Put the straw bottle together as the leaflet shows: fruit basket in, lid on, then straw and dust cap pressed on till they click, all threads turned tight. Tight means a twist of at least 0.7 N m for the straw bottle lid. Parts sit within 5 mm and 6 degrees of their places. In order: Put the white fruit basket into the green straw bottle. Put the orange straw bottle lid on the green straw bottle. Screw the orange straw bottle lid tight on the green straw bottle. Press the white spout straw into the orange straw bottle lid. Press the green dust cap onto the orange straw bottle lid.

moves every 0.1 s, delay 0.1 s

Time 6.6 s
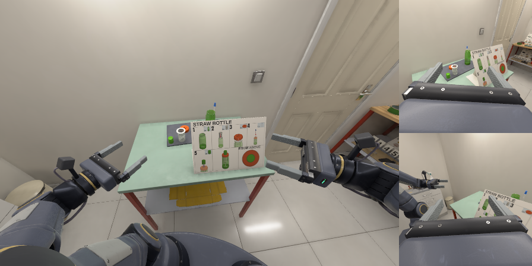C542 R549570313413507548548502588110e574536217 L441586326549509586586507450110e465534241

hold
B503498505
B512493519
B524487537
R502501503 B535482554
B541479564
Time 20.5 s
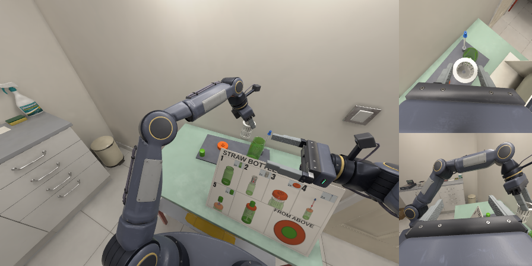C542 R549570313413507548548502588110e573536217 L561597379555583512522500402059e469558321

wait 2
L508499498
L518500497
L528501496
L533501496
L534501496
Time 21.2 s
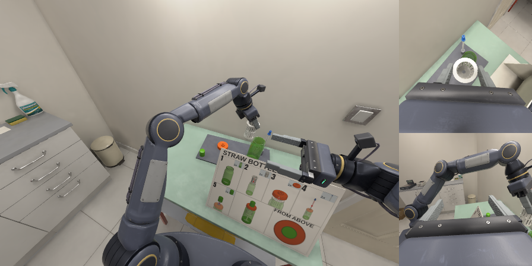C542 R549570313413507548548502587110e573536217 L567598378555583512522500402059e475560321

L530503496500500499500
L521507497
L512511498
L504514499
L501518499
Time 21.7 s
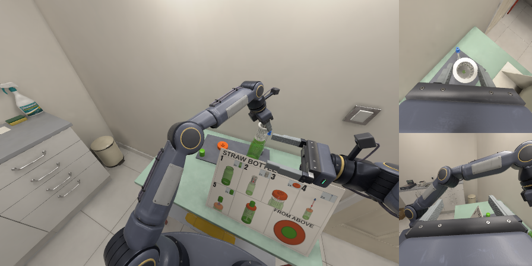C542 R549570313413507548548502587110e573536217 L581601377555582512522499402059e488567321

L499522499e492504507
L498527499
L498530499
L498531499
L499526499
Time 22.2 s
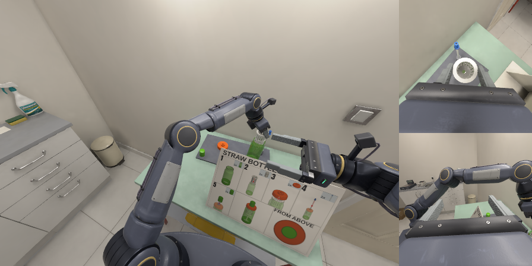C542 R549570313413507548548502588110e573536217 L581613377556582512522499402059e485568324

L499518499
L499512499
L498510499
L498505500
hold
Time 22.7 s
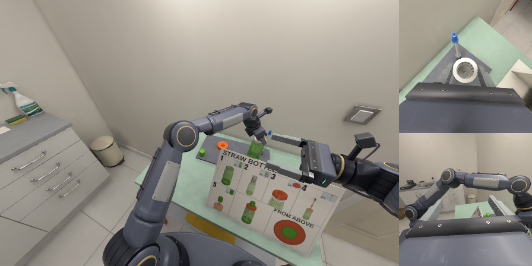C542 R549570313413507548548502588110e573536217 L581623377556582512522499402059e484570326

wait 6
L498500499500500500511
hold
hold
hold
hold
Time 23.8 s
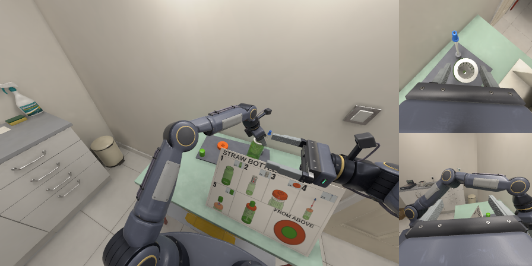C542 R549570313413507548548502588110e573536217 L581624377555582512522500402070e484570326

hold
L497493499
L492485498
L486477497
L481475498500499500500
L473483504500497500511
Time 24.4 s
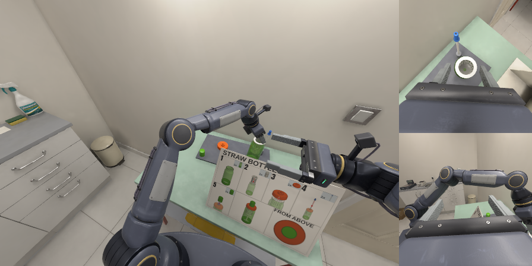C542 R549570313413507548548502588110e573536217 L578618376556582512522500402070e481567325

L463501513500495499500
L457519521500493499519e466496507
L457530525501492499500e469502509
L461535524501491499520e475505509
L463539523501491499500
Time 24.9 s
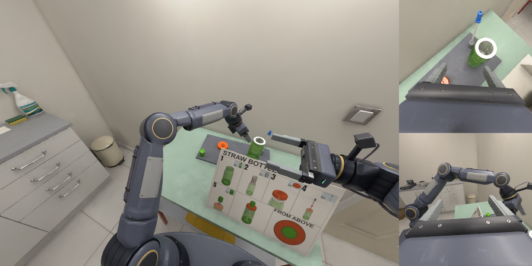C542 R549570313413507548548502588110e573536217 L559624385555581519532500405094e467563326

L465540523501491499503
L467542523501492498500
L469543522501493498500
L470542520500494499500
L475535516500495499500
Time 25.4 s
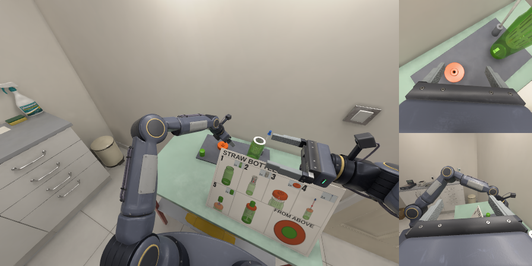C542 R549570313413507548548502588110e573536217 L542645397554580528545500411098e458568331

L482526511
L489516506501498500500
hold
hold
L499498499
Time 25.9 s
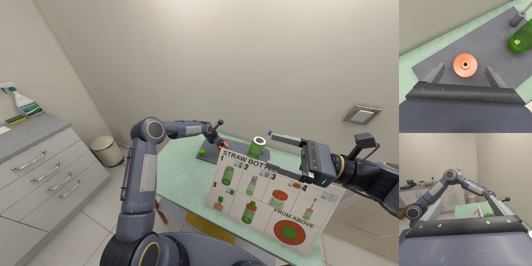C542 R549570313413507548548502588110e573536217 L536655402553579530549500413098e455574334

hold
hold
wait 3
L503506501
L507514503
L509519504
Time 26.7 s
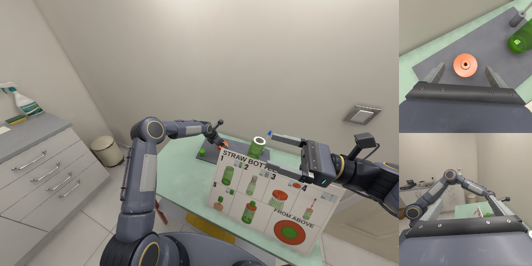C542 R549570313413507548548502588110e573536217 L536656402553579530549500413098e455574335

L508518504e506518509
L506515502e504515507
L503510502e503511505
L501504501e503505502
L500501500e501502501
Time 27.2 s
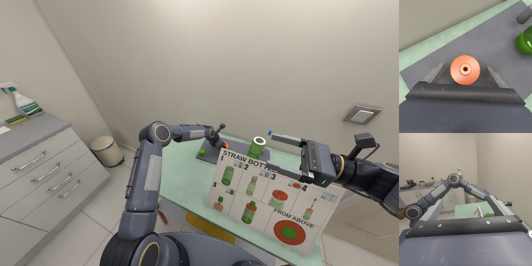C542 R549570313413507548548502587110e573536217 L540665404553579530549500413098e459581338

Le502500500
L500499499500500500460
L499499499500500500460
L500499499500500500460
L499499499
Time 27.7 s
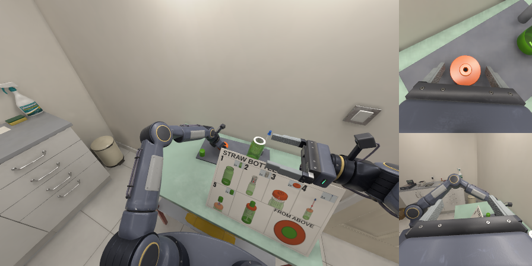C542 R549570313413507548548502587110e573536217 L540665404553580530549500413098e459581338

hold
L499499499500500499460
L500499499500500499460
L500499499500500500490
L500499499500500500490
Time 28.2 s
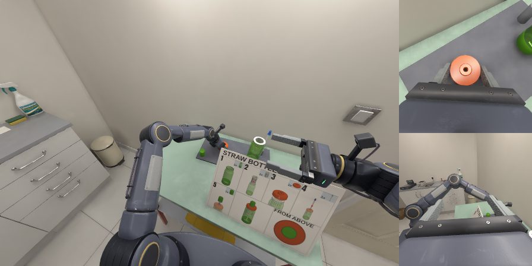C542 R549570313413507548548502588110e573536217 L540665404553579530549500413071e459581338

L500499499500500500490
hold
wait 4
L499491499
L500481499
L503470497500501500500
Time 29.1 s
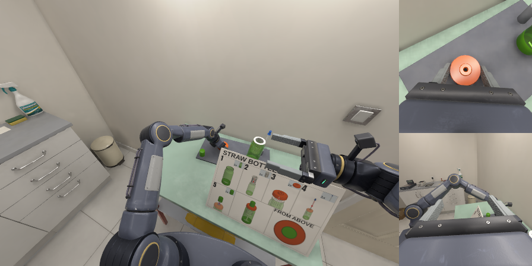C542 R549570313413507548548502588110e573536217 L540664404553579530549500413071e459581338

L507465494500503500500
L512458491500505500500
L516454488500506500500e502485491
L520453485500508500500e504487492
L522455483500509500500e506490494
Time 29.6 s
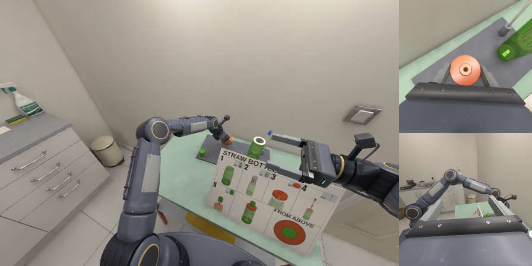C542 R549570313413507548548502588110e573536217 L545646401555579527544500410071e460573334

L524456482500510500500
L525459482500511500500
L525462482500510500500
L523467482500508500500
L517474486500506500500
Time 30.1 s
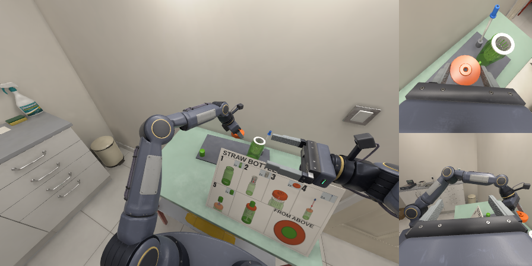C542 R549570313413507548548502588110e573536217 L557624392558580517528500404071e465568330

L511483491500504500500
L505491495
hold
hold
hold
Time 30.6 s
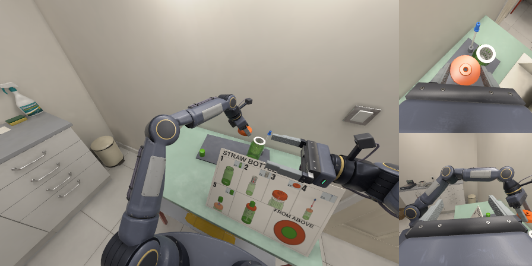C542 R549570313413507548548502588110e573536217 L563617388559580513522500402071e469567329

hold
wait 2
L508499494
L517499489
L524500484
L526500482
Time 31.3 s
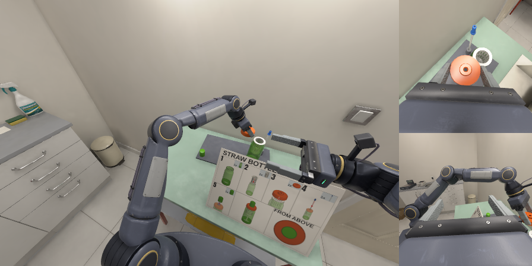C542 R549570313413507548548502588110e573536217 L567617385559580513522500402071e471567328

L528500481
L528500481
L521504486
L514508490
L506511495500500499500
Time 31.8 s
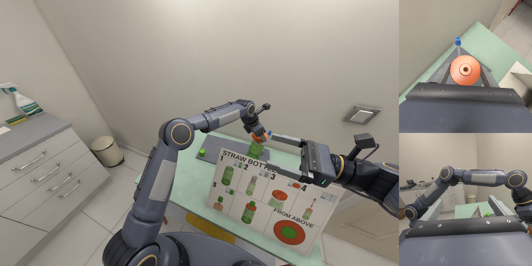C542 R549570313413507548548502588110e573536217 L580618377559580513522500402071e480567325

L501511497e498506504
L498508499
L498504500
L499502500
L499503500
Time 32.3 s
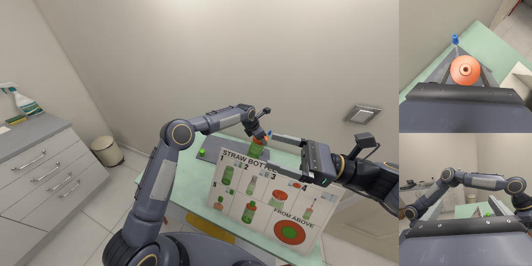C542 R549569313413507548548502588110e573536217 L581622377559579513522500402071e481569326

L499504500
L499504499
L499503499
hold
hold
hold
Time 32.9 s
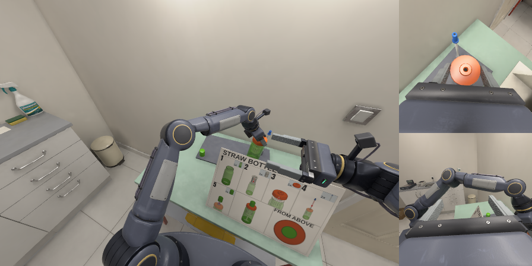C542 R549570313413507548548502588110e573536217 L582624377559579513522500402071e481569327

hold
L499499499
hold
hold
hold
L499499499500500500515
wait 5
R499501501502500498500 L497496499
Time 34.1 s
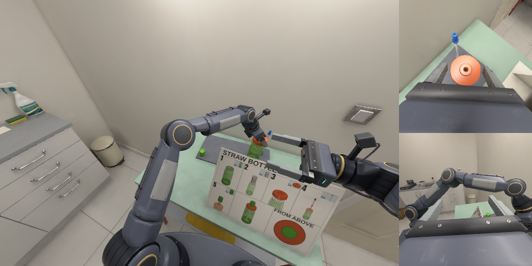C542 R549569313413507548548502588110e573536217 L582624377559579513522500402086e481569327

R501504507507499492500 L493490498
R504508513514497483497 L488482497
R507512520523495475500 L483476497500501499500
R508514523528493469500 L481481498499504496508
R509515525531490465500 L481496500498510488500
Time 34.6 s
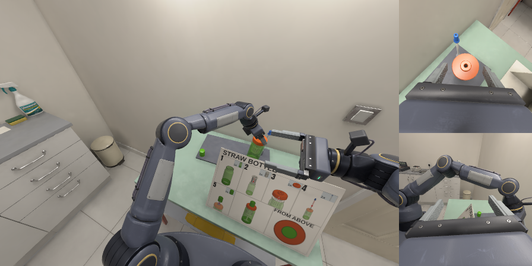C542 R551573318413516547543476587107e576536221 L578618376560579513522500402086e477566325

R509514524532487463497 L482513503498515481513
R509514524531484464500 L485524505498517476500
R509513522530482465500 L488527505498518474505
R509513521529479466500 L490529505498517474500
R509513521529476465497 L489532506498517474500e478587526
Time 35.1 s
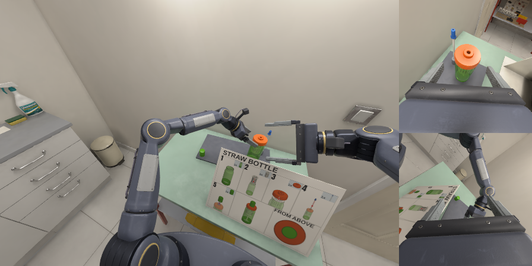C542 R556580331421544543490422561104e581536232 L570624377582557494497494400104e458580338

R510513521527474466500 L489533506499515474500
R510512520526472467500 L489533506500512477500
R510512519523470469500 L491525504500508484500
R510512519522468469500 L494516501500504491500
R510513520521465469500 L496508500500502496500
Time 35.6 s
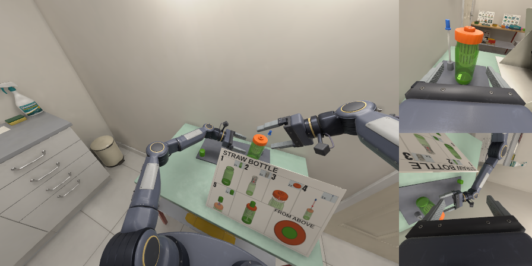C542 R562587341436568535428431502101e585537244 L565639381594521472472499404104e452617345

R510513520519463471496
R510513521516461472500 L500499499
R512513521514460473495
R511513521512459475500
R512514521510458476500
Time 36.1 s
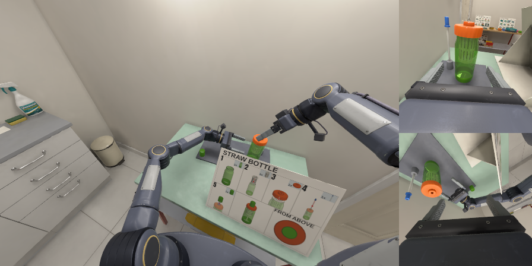C542 R567594352456587523427481434096e586541260 L564642381594518471470500405104e452621345

R511516522508457477500
R512517523506455478500
R512518524504455480500
R513519525502455481500
R513521525499457483500
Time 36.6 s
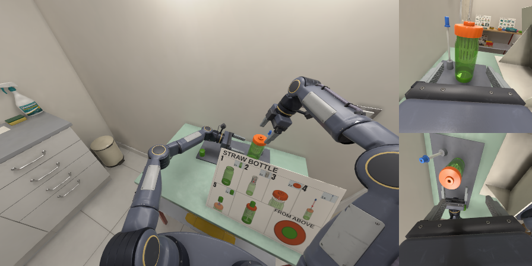C542 R574603364480598510495509401096e585550280 L564642381594518471470500405104e452621345

R512521524497462485500
R510519520497470489500
R507513513498481493500
R503505505500492497500
hold
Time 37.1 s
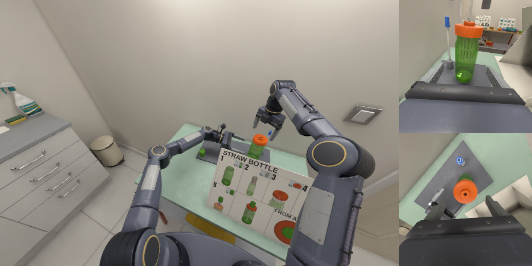C542 R580613375499600500553500415096e580562297 L564642381594518471470500405104e452620345

R500499498500500500500
hold
hold
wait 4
R499499498 L500499498
R499498498
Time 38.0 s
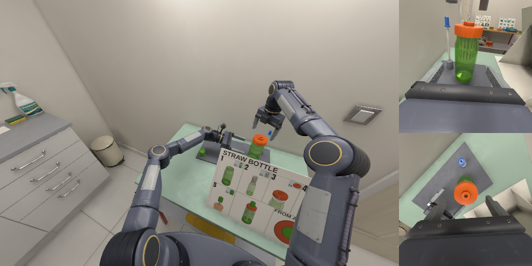C542 R580613376500600499554499416096e579562298 L564642381594518471470500405104e452621345

L500499499
L500499499
hold
hold
R500502499501497500500 L505500497
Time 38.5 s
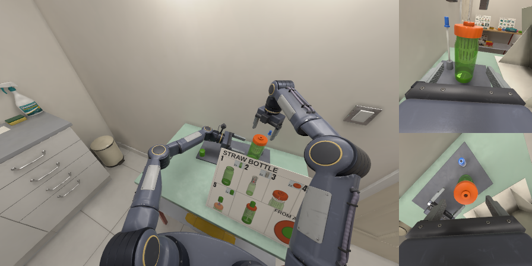C542 R580613376500600499554500416096e579562297 L565642381594518471470500405104e452620345

R500504499501494500500 L513502495500500500495
R501507498500489500500 L522505492
R500510498500485500500 L528507491500500500491
R500513498500483500500 L530508489
R500513499500483500500 L529507490500500500494
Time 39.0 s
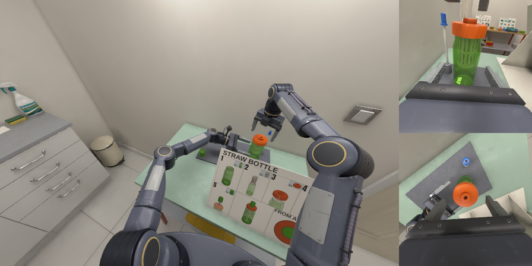C542 R580616376500600500568500427096e581562297 L574644378594518470470500405095e459622345

R500514499500486500500 L523505491
R500516499500491500500 L516503494500499500495
R500516498 L512502495
R499513499 L509501496
R499508499500500500500 L506500497
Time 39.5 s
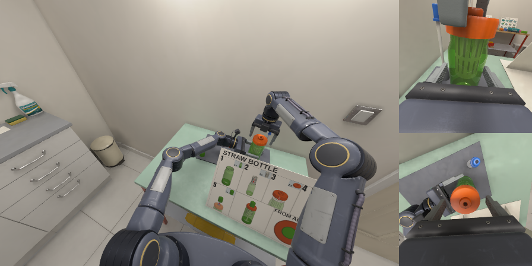C542 R580624376500600500580500439096e583563297 L584647375594518471470500405086e468623344

hold
hold
L499499499500500500460
L499499499500500500460
L499499499500500500460
L499499498500500500460
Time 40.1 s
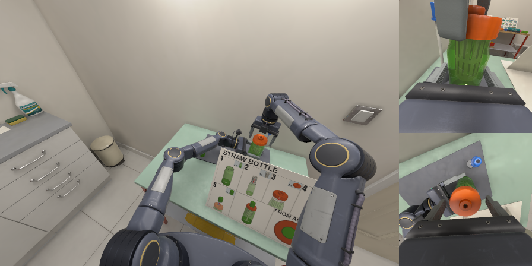C542 R580626376500600500580500439096e583564297 L585647374594518471470500404082e469623343

L499499499500500500490
L499499499500500500490
L499499499500500500490
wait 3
R499499498500500500460
R499499498500500500460
R500499499500500500460
hold
R499499499500500500460
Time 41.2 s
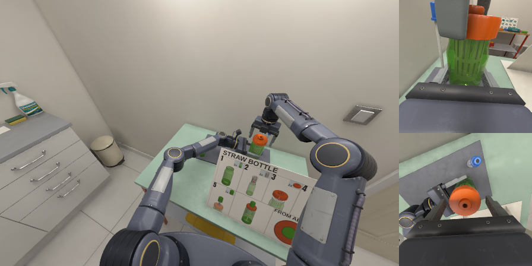C542 R580626376500600500580500439092e583564297 L585647374594518471470500405070e469624343

R499499499501500500460
R499499499500500500490
R499499499500500500490
R499499499500500499490
hold
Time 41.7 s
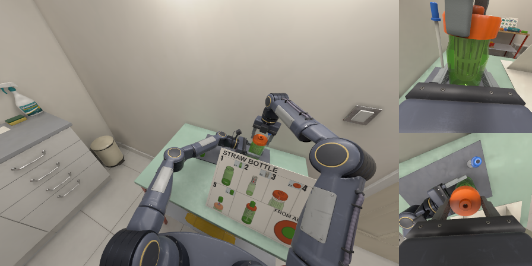C542 R580626376499600500580500440071e583564297 L585647374594518471470500405070e469623343

hold
L500499499500500500500
hold
R500499498
hold
L499499499
hold
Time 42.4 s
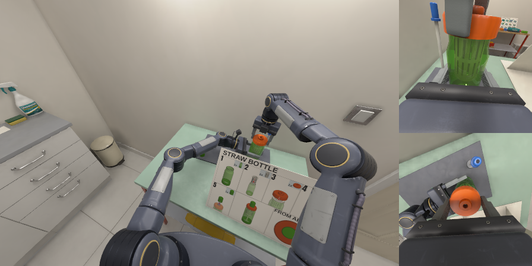C542 R580626376500600500580500439071e583563297 L586647374594517471470500405070e469624343

hold
hold
L498499500
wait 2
R500499499500522500500
R500499499500545500500
R500500499500558500500
R499500498500559500500
R499500498500559500500
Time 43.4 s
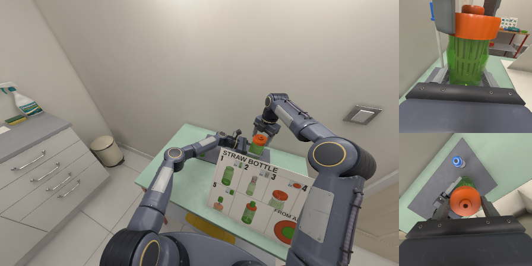C542 R580626376500600500542500409071e581563297 L585647374594518471470500405070e469623343

R500500498500557500500
R500500499500559500500
R500500499500558500500
R499500499500557500500
R499500498500558500500
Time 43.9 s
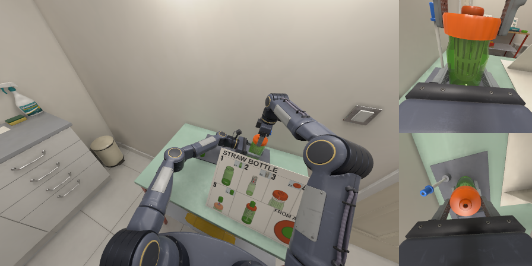C542 R580626376500600500444500417071e577561297 L585647374594518470470500405070e470624343

R499500498500559500500
R500500498500558500500
R500500498500558500500
R500500498500559500500
R499500498500558500500 L498499500
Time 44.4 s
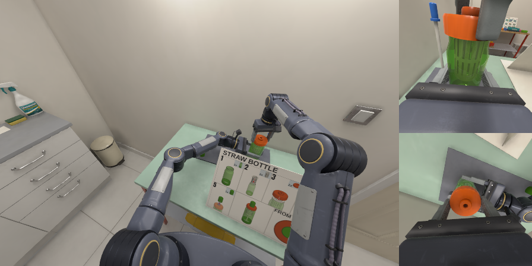C542 R580626376500600500400500505071e573559297 L585647374594518470470501405070e469624343

R499500498500558500500
R499500498500558500500
R499500499500558500500
R499500499500557500500
R499500499500558500500
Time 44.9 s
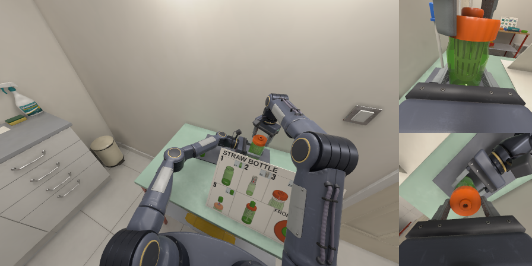C542 R580626376500600500453500588071e568558298 L585647374594517471470501405070e469624343

R500500498500559500500
R500500498500559500500
R500500498500557500500
R499500498500558500500
R499500499500559500500
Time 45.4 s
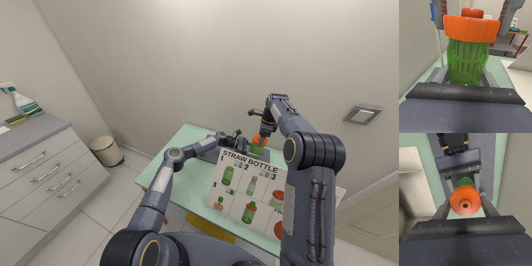C542 R580626376499600500550500587071e563558299 L585647374594518471470500405070e469624343

R500500499500558500500
R500500499500558500500
R500500498500555500512
R500500498500536499500
R500500499500515499500
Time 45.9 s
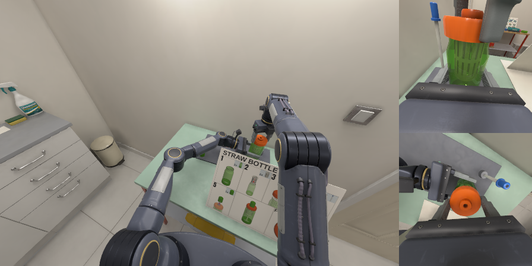C542 R580627376499600500600501504071e558559300 L585647374594518471470500405070e469624343

hold
hold
hold
R499499498500496500500
R499499498500477500500
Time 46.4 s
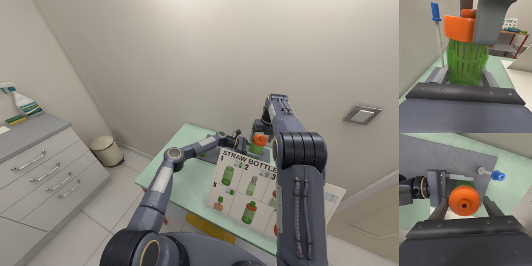C542 R580627376500600500600500491083e557559301 L585647374594517471470500405070e469624343

R499499499500456500500
R500499499500444500500
R500499499500442500500
R499499499500442500500
R499499499500441500500
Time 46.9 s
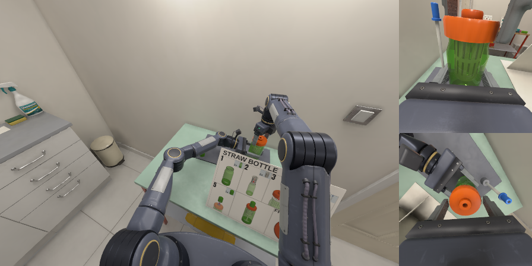C542 R580627375500600500581500559083e561558299 L585647374594517471470500404070e469624343

R500499499500441500500
R500499499500441500500
R499499499500441500500
R499499499500441500500
R499499498500443500500
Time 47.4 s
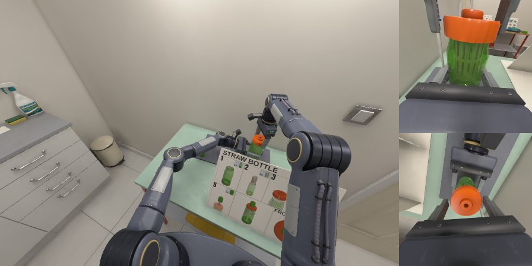C542 R580627376500600500489500599083e566558298 L585647374594517471470500405070e469624343

R500499498500441500500
R500499499500442500500
R499500499500441499500
R499500499500441499500
R499499499500440500500
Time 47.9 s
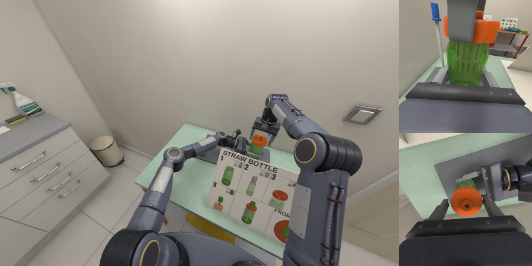C542 R580627376500600500409500542083e571559298 L585647374594517471470500405070e469624343

R500499499500442500500
R499499498500442500500
R499500498500442500500
R499499499500441500500
R500499499500441499500
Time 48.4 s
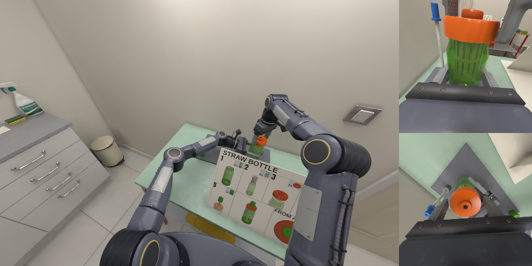C542 R580627376500600500418500443083e576560297 L585647374594517471470500405070e469624343

R499499499500441499500
R499500499500442500500
R499500499500440500500
R500499499500442500500
R499499499500441500500
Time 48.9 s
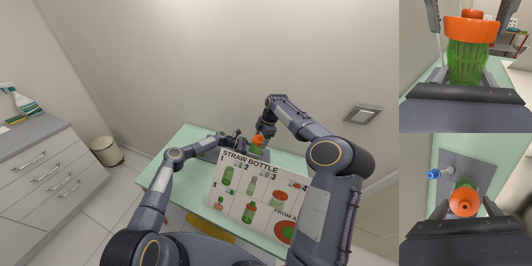C542 R580627376500600500508500400083e581562297 L585647374594517471470500405070e469624343

R499499499500441500500
R499499499500442499500
R500499499500441499500
R499500498500444500500
R499499498500465500500
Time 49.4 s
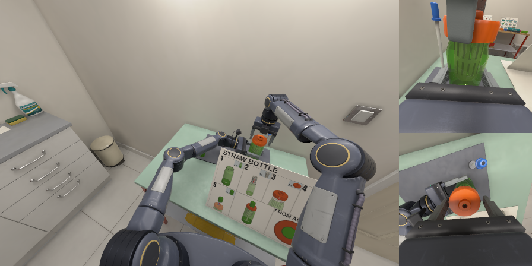C542 R580627376500600500590499457083e584564297 L585647374594517471470500405070e469624343

R500499499500486500500
hold
R499500499500500500460
R499499498501500500460
R499499499501500500460
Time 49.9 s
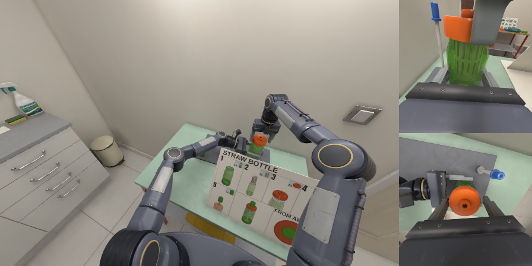C542 R580627376500600499599500487083e585565297 L585647374594517471470500405070e469624343

hold
R499499499500501500460
R500499499500501500490
R500499499500500500490
R500499499500500500490
